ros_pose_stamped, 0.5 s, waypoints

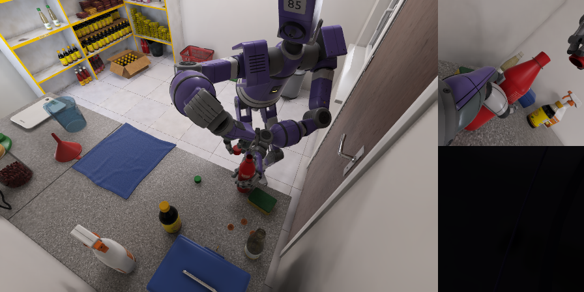R 464 -382 1128, 1 -1 -100, 2 100 -1, 21, tips 15 28 124, 24 65 125, 6 63 125, -10 44 55. L 476 -376 966, 19 -97 -14, -98 -20 0, 14, tips 15 -31 122, 21 -67 124, 4 -52 124, -12 -60 121. Camera 841 -563 1632, -62 20 -76, 30 95 0
right_pose: {position: {x: 0.4638, y: -0.3820, z: 1.1282}, orientation: {x: 0.008, y: 1.000, z: -0.007, w: 0.005}}
right_gripper: {position: 0.0211}
right_thumb: {thumb_x: 0.0151, thumb_y: 0.0276, thumb_z: 0.1244}
right_index: {index_x: 0.0242, index_y: 0.0646, index_z: 0.1255}
right_middle: {middle_x: 0.0062, middle_y: 0.0628, middle_z: 0.1251}
right_ring: {ring_x: -0.0100, ring_y: 0.0436, ring_z: 0.0555}
left_pose: {position: {x: 0.4756, y: -0.3756, z: 0.9664}, orientation: {x: 0.583, y: -0.478, z: 0.508, w: 0.416}}
left_gripper: {position: 0.0138}
left_thumb: {thumb_x: 0.0147, thumb_y: -0.0310, thumb_z: 0.1223}
left_index: {index_x: 0.0205, index_y: -0.0672, index_z: 0.1241}
left_middle: {middle_x: 0.0045, middle_y: -0.0523, middle_z: 0.1240}
left_ring: {ring_x: -0.0119, ring_y: -0.0604, ring_z: 0.1207}

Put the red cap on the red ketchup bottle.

right_pose: {position: {x: 0.4637, y: -0.3437, z: 1.1306}, orientation: {x: -0.174, y: 0.983, z: -0.059, w: 0.017}}
right_gripper: {position: 0.0058}
right_thumb: {thumb_x: 0.0161, thumb_y: 0.0340, thumb_z: 0.1230}
right_index: {index_x: 0.0232, index_y: 0.0601, index_z: 0.1245}
right_middle: {middle_x: 0.0062, middle_y: 0.0608, middle_z: 0.1241}
right_ring: {ring_x: -0.0100, ring_y: 0.0426, ring_z: 0.0565}
left_pose: {position: {x: 0.4757, y: -0.3757, z: 0.9664}, orientation: {x: 0.583, y: -0.479, z: 0.508, w: 0.416}}
left_gripper: {position: 0.0000}
left_thumb: {thumb_x: 0.0147, thumb_y: -0.0460, thumb_z: 0.1183}
left_index: {index_x: 0.0204, index_y: -0.0616, index_z: 0.1226}
left_middle: {middle_x: 0.0046, middle_y: -0.0476, middle_z: 0.1224}
left_ring: {ring_x: -0.0125, ring_y: -0.0595, ring_z: 0.1198}
